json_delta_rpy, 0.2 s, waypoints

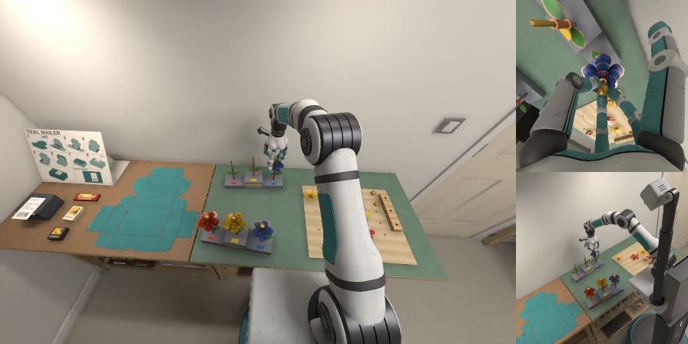R 696 150 209, 0 0 -100, 5 -100 0, 17, tips 0 -16 146, 94 -30 143, 10 13 147, -10 13 147, -94 -31 143. Base. Camera 21 193 894, 64 4 -76, 7 -100 0

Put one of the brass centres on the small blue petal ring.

{"arm": {"position": {"x": 0.0, "y": 0.0, "z": -0.2}, "grip": 0.01, "thumb": {"thumb_x": 0.0, "thumb_y": 5.3, "thumb_z": -2.0}, "index": {"index_x": -0.3, "index_y": 0.2, "index_z": 0.2}, "middle": {"middle_x": -2.7, "middle_y": -3.8, "middle_z": -2.4}, "ring": {"ring_x": 2.8, "ring_y": -3.9, "ring_z": -2.1}, "little": {"little_x": 0.1, "little_y": -0.1, "little_z": 0.1}}}
